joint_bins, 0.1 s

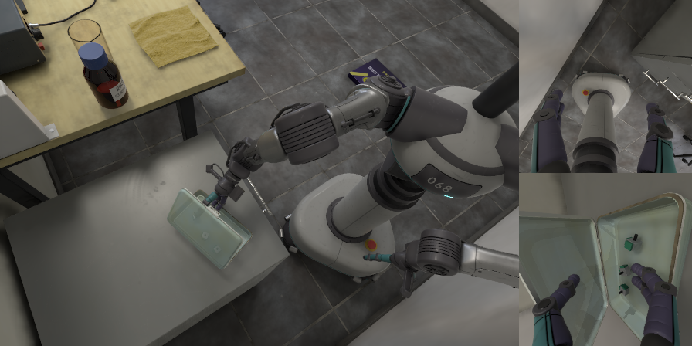R joints 116 23 -39 115 -33 67 -152, 328 -430 667, 80 -25 -54, -51 19 -84, 55, tips 0 -33 96, 8 32 97, -8 33 97. L joints 114 8 64 106 109 64 -2, 276 -9 707, 0 0 -100, 0 -100 0, 83, tips 0 50 96, 8 -49 97, -8 -49 97. Torso joints 102. Camera 516 -296 1363, -44 -8 -90, -41 91 12

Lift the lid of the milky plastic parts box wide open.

128 128 128 127 127 126 129 173 128 128 128 128 128 128 128 128 128 128 128 128 128 128 128 128 255 128 128 128 128 128 128 128 128 128 128
